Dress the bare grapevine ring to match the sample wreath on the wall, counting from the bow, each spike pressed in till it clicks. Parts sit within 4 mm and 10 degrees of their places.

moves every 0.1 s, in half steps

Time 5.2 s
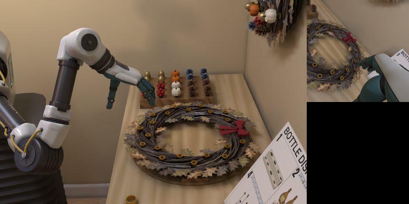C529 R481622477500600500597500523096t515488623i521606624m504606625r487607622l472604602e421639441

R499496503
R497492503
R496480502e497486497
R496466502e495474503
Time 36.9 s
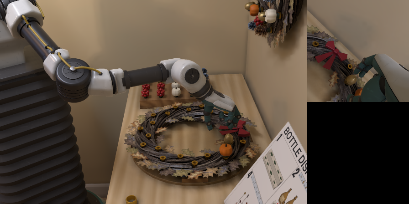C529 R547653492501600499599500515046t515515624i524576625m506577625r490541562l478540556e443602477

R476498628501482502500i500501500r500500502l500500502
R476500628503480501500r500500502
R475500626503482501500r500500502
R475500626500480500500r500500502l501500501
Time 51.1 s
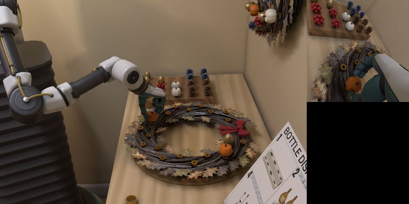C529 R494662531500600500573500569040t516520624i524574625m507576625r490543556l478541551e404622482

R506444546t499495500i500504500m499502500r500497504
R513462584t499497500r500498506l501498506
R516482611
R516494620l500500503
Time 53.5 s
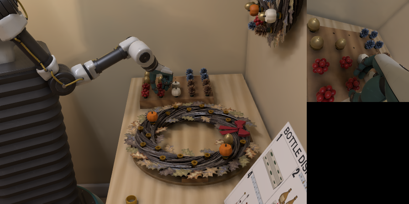C529 R502670590500600500573500569031t515526623i524571625m506571625r490540566l479539559e411636554

R498512501l500500501
Rt500494501l500500501
Rt500498500
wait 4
R496496502
hold
R495496503
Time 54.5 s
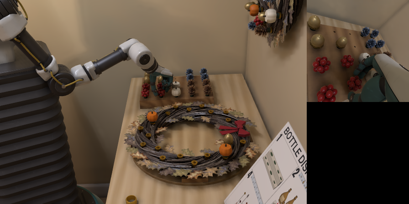C529 R502671590500600500573500568038t515520625i523573625m506573625r490540566l479539560e410636554

hold
hold
hold
Rt500506500i500489500m500489500
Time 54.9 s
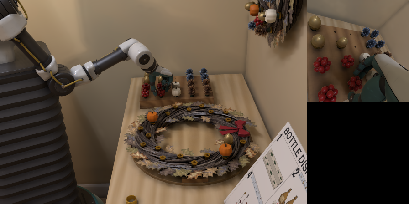C529 R502671590500600500573500568038t515520625i523573625m506573625r490540566l479539560e410636554

hold
Ri500494500m500494500
Rt500507498i500498499m500497498r500500499
R497498499t502521494i499492497m500492496r500500497l500500498
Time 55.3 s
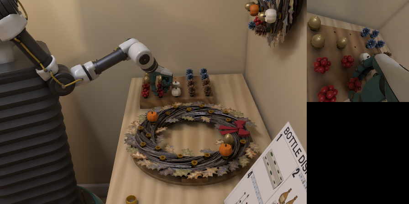C529 R502671590500600500573500569029t515523625i524566626m506567626r490540566l479539560e410636554

Rt503533488i498485495m499485493l501500497
R498480501t504535486i498483494m499482492r500500497
R498448501t503531489i498484495m499483493r500500497l501501497
R500418491500504500500t502523493i498487496m500487495r500500497
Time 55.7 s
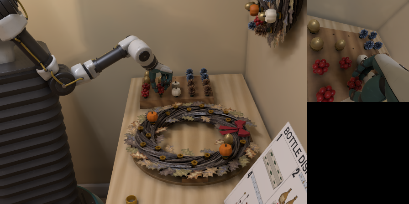C529 R502666590500600500573500568026t515526624i524566625m506567625r490540562l479540556e410636554

R503404472500506500500r500500497l500500498
R509416443500510500500r500500497l500500498
R514442412500512500500t503527490i498486495m500485494l500500498
R518470390500514500500t503531489i497484495m499484494r500501497l500501498
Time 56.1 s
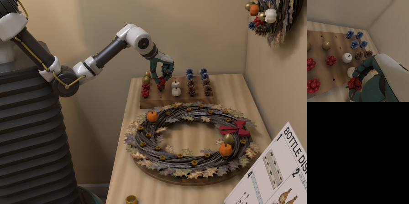C529 R504653578500600500577500563026t515525624i524566625m506567625r491540559l479540554e415635548

R520486381500514500500t502524492i498487496m500487495l500501498
R520492382500514500500l500501498
R519494383500514500500m500487495r499501499
R519494385500512500500r499501499l500501499
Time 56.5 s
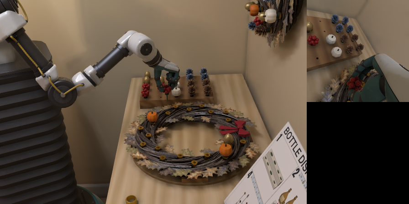C529 R509652555500600500583500556026t515525624i524566625m506567625r490541557l478541551e418635526

R519494383500512500500
R520494382500514500500
R519496383500514500500r500502499
R519494383500514500500
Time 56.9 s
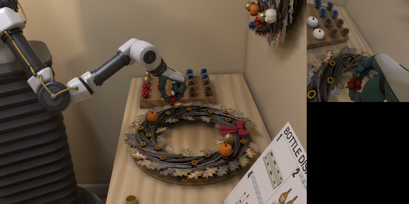C529 R513651533500600500587500549026t515525624i524566625m506567625r490543556l478542551e419628502

R520494382500514500500
R520494382500514500500
R520496382499514498500
R520494382499514498500t503526492m500486495
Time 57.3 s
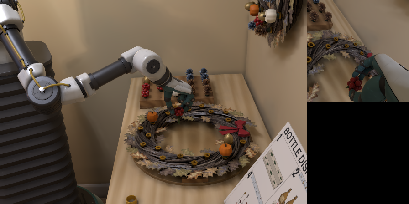C529 R517651511500600500591500541026t515525624i524566625m506567625r490543556l478542551e418616484

R520494382499514498500t502524492m500487495
R520494382500514500500
R520494382500514500500t503526492i498486496m499486495
R519496385500514500500t503529490i497485495m499485494
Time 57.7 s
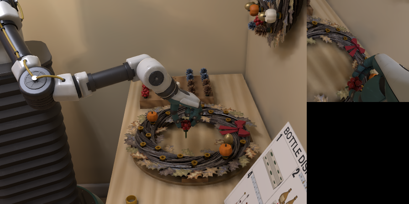C529 R522651488500600500595500532026t515525624i524566625m506567625r490543556l478542551e419606475

R520496387499514498500t504533488i497483494m499483493
R516504402497514499500t504534487i497482494m499482492
R512510422497512499500
R506514451498510501500
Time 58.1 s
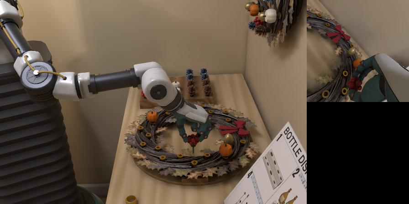C529 R525652470500600500597500524026t515525624i524565625m505566625r490543556l478542551e422601474

R501508478500506500500
Rt503527491i498486496m501487495
Rt502524492i498488496m501488495
hold
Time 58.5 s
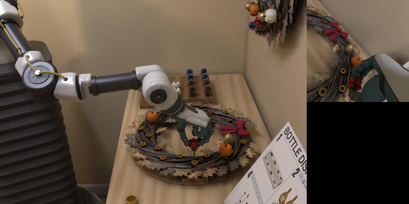C529 R526653469500600500597500523026t515525624i524565625m506566625r490543556l478542551e423602475

R497498503t502524493m500488495
R498510505
R497522508
R496534506
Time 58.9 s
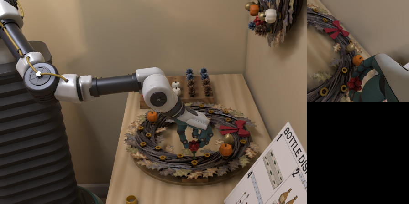C529 R526656469500600500597500523026t515524624i524565625m507566625r490543556l478542551e423603476

R497536503
R496538502t502526492
R499536503
R497536503
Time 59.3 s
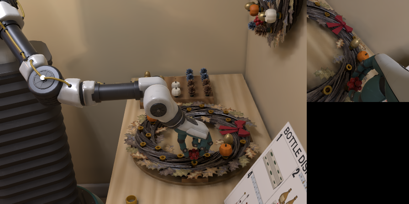C529 R526664469500600500597500523026t515524624i524565625m507566625r490543556l478542551e424606479

R497532503
R496524502
R495524503t504529490i498487496m499487495
R496524502t505532488i498485495m499485494
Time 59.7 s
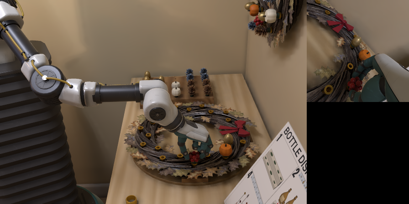C529 R526666469501600500597499523026t514525624i524565625m506566625r490543556l478542551e425608482

R497522503t504535486i497483494m499483493
R495510504t504534487
R495498504
R495492504
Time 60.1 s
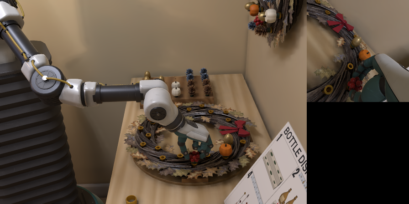C529 R526666469500600500597500523026t514525624i523565625m506566625r490543556l478542551e425608481

R495488504
R495486504
Rt504531489i498485495m499484494
Rt504533488i498484495m499484493
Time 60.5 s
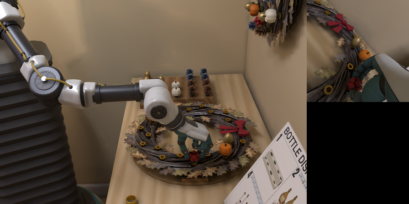C529 R526665470500600500597500522026t514525624i524565625m506566625r490543556l478542551e424607480

Rt505535487m499483493
Ri498483494
Rt504534487
R498496501
R496500502t504532488
R496500502
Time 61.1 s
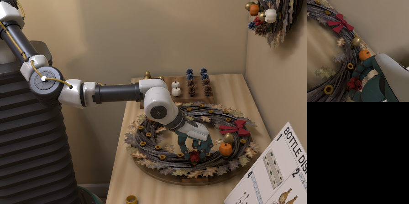C529 R526665469500600500597500523025t514525624i525565625m505567625r490543556l478542551e424607480

Ri497484495m500484493
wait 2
R497496503t502516496i498492498m500491497
Rt500499500i500500499m500499500
Rt500498500i500502500m500502500
Rt500497500i501504500m500504500
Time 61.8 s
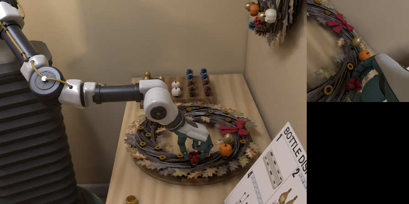C529 R526665469500600500597500523029t514523624i524566625m506568626r490543556l478542551e424607481

R496496502t501495500i500507500m500507500r500499502l500499501
Rm500507500r500496504l500500503
Rt501498500i499504500m500503500r500499505l500499504
Rr500499503l501497504
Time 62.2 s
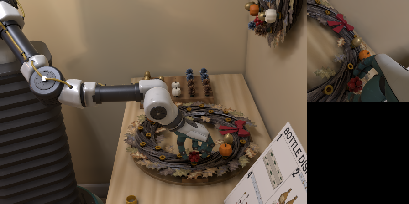C529 R526665470500600500597500523040t515519624i524573625m506575626r490541559l478541554e424607481

Rt500501500r500501505l501498505
Rt500501500
R497480503m501499500
R497450508r500500502l500500502
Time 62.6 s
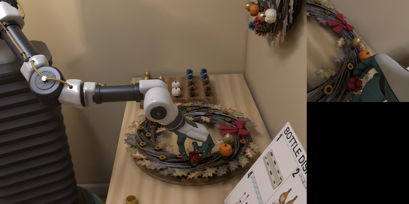C529 R526665470500600500597500523039t515520624i524573625m506574626r490541564l479539558e424607480

R499436531500496500500
R502446572500490500500r500499501
R505470606500486500500r500499501
R508486622500486500500
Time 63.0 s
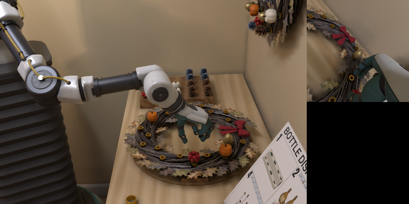C529 R526656480500600500596500527039t515520624i524573625m507573626r490541566l478539560e423607479

R509494624500486500500
R511496623500486500500
R508498622500486500500
R508498622500486500500
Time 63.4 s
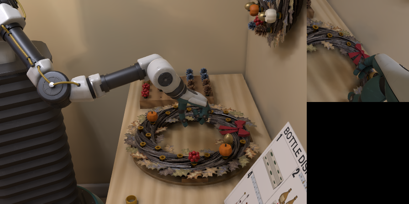C529 R528656503500600500593500536039t515520624i524573625m507573626r490540566l478539560e426616491

R508498622500486500500
R508498622500484500500
R508498622500484500500
R508498622500486500500
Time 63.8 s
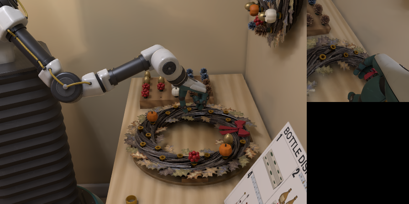C529 R530656526500600500589500545039t515520624i524573625m507573626r490540566l478539560e430622508

R508498622500486500500
R506498623500486500500
R507496620500486500500
R506498623500486500500
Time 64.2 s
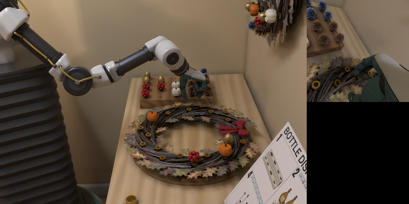C529 R531656549500600500585500553039t515520624i524573625m507573626r490540566l478539560e434623526

R508496622500486500500
R506498623500486500500
R507498620499486498500
R506500618499484498500
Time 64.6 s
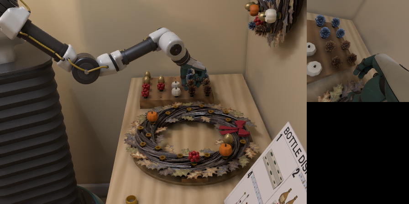C529 R533657571499600500580501560039t515520624i524573625m507573626r490540566l478539560e437620544

R507502605499484498500
R504506584500486500500
R501508555502490499500
R499504527
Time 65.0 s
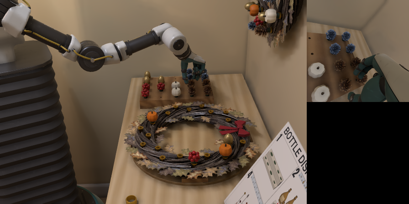C529 R534658588499600500574501568039t515520624i524573625m507573626r490540566l478539560e440614555

hold
hold
hold
R497518499m500501500
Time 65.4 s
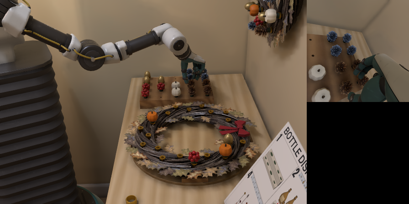C529 R534659589500600500573500568039t515520624i524573625m507573626r490540566l478539560e440613555

R497538499
R497550499
R498544501
R498534501
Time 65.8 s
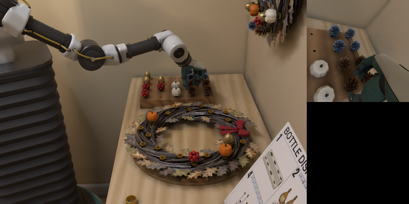C529 R534667589500600500573500568039t515520624i524573625m507574626r490540566l478539560e440613555

R498526501
R498512501
hold
hold
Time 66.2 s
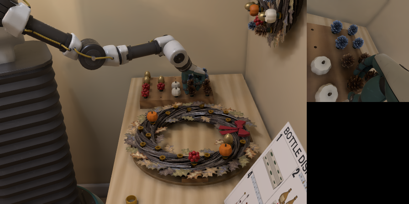C529 R535671589500600500573500568039t515520624i524573625m507574626r490540566l478539560e441613555

R496496500t500505500i500494500m500493500
Rt500501500i500499500m500498499
Rt500507499i500497499m500496498r500500499l501500499
Rt500504500i500495500m500494500r500500501l501500500
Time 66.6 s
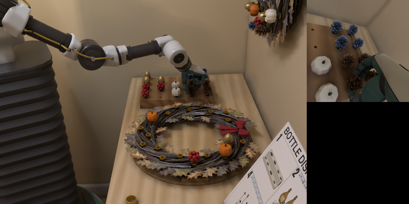C529 R534671589500600500573500568032t515524624i524570625m507570624r490540566l479539559e440613555

Rt500509500i500496500m500496500
Rt500497501i500496501m500502501r500500501
Rt500505499i499500500m500499499r500500499
Rt501511497i499497499m499495498r500500497l500500498
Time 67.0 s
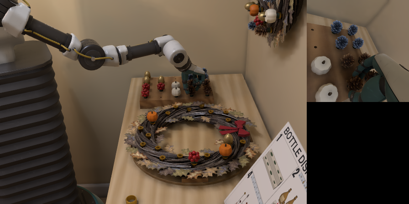C529 R534671589500600500573500568030t515524624i524568626m507570625r490540566l479539560e441613555

R498492501t501513497i499497498l500500497
R498464501t501510497i500496498r500500497
R497430497500498500500t501511497i499493498m500493498r500500497l501500497
R487406482500490500500t501511498r500500497
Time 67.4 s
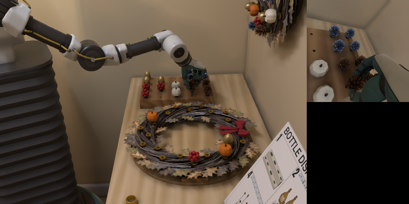C529 R534663588500600500573500569028t515526624i524568625m506569625r490540562l479539556e440614555

R474406459500480500500t501512498r500500497l501501498
R459430431500472500500t501514497m500492498r500500497l500500498
R446456408498468501500t501517496i499493499l500500498
R440480394498466501500r500501497l500500498
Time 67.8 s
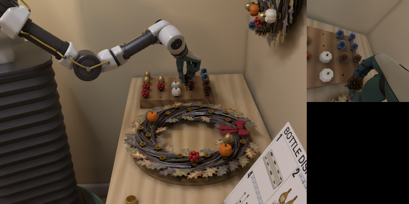C529 R527652575501600500560500580027t515526624i523568625m506568625r490540559l479539553e438619544

R438490390501466502500m500492497l500501498
R438496390501466502500i499492498
R438494390501466502500
R438494390501466502500t500516495r499501499l500501499
